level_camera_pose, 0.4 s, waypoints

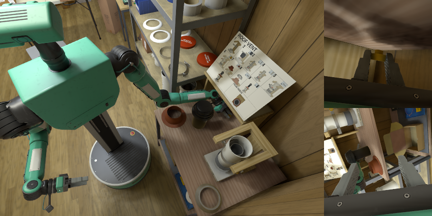R -400 891 155, 87 44 24, -43 90 -8, 68. L 484 1054 631, 65 55 -52, 62 1 78, 24. Base. Camera 1813, -1 83 55, 100 1 0
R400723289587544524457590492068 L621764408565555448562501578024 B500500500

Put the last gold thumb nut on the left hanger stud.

L605756425583553481544460581000
